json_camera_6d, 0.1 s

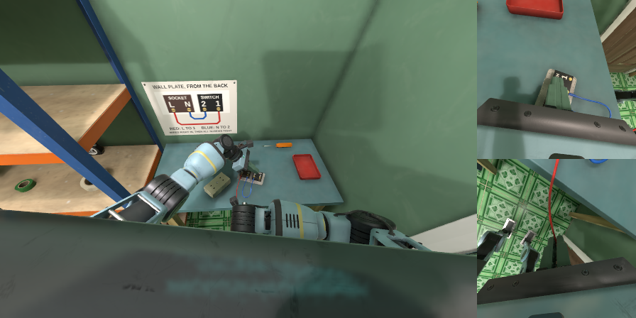R 52 262 614, 18 46 87, 69 -69 22, 4. L 82 55 744, 71 54 45, -16 74 -65, 0. Base. Head 5 49. Camera 1441, 0 -66 -75
{"right": {"position": [0.052, 0.262, 0.614], "rotation": [-0.696, -0.561, 0.448, 0.694, -0.686, 0.220], "gripper": 0.004}, "left": {"position": [0.082, 0.055, 0.744], "rotation": [0.684, -0.387, -0.619, -0.165, 0.744, -0.648], "gripper": 0.000}, "base": [0.000, 0.000, 0.000], "head": [0.094, 0.856]}

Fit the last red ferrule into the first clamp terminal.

{"right": {"position": [0.068, 0.239, 0.605], "rotation": [-0.840, -0.275, 0.468, 0.476, -0.788, 0.390], "gripper": 0.000}, "left": {"position": [0.080, 0.062, 0.749], "rotation": [0.693, -0.386, -0.609, -0.164, 0.738, -0.655], "gripper": 0.000}, "base": [0.000, 0.000, 0.000], "head": [0.093, 0.856]}
